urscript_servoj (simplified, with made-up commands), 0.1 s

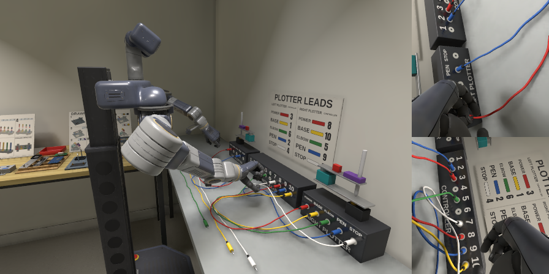R joints 92 90 -131 123 -55 -28 89, 454 -298 98, 71 -24 -66, 60 70 39, 10, tips 18 29 106, 18 65 107, 7 43 74, -10 40 66, -21 39 59. L joints 65 95 -106 122 51 -54 4, 448 243 90, 31 49 -81, -58 78 26, 10, tips 17 -29 106, 17 -65 108, 6 -44 74, -10 -40 66, -21 -39 59. Torso joints 525. Base. Camera 41 -918 486, 28 92 -27, 95 -30 -1
right: servoj([1.6043, 1.5779, -2.2833, 2.1467, -0.9585, -0.4832, 1.5489])
right: rq_move(228)
right: set_thumb([0.018, 0.029, 0.106])
right: set_index([0.018, 0.065, 0.107])
right: set_middle([0.007, 0.043, 0.074])
right: set_ring([-0.010, 0.040, 0.066])
right: set_little([-0.021, 0.039, 0.059])
left: servoj([1.1339, 1.6541, -1.8435, 2.1312, 0.8961, -0.9448, 0.0752])
left: rq_move(228)
left: set_thumb([0.017, -0.029, 0.106])
left: set_index([0.017, -0.065, 0.108])
left: set_middle([0.006, -0.044, 0.074])
left: set_ring([-0.010, -0.040, 0.066])
left: set_little([-0.021, -0.039, 0.059])
set_torso([0.525])
set_base([0.000, 0.000, 0.0000])

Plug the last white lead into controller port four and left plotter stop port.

right: servoj([1.6061, 1.5846, -2.3382, 2.1657, -0.8488, -0.6589, 1.4355])
right: rq_move(227)
right: set_thumb([0.018, 0.028, 0.106])
left: servoj([1.0917, 1.6249, -1.8477, 2.1370, 0.8546, -1.0492, 0.2383])
left: rq_move(229)
left: set_index([0.017, -0.065, 0.107])
left: set_middle([0.006, -0.043, 0.074])
set_torso([0.527])
set_base([0.000, 0.000, -0.0002])
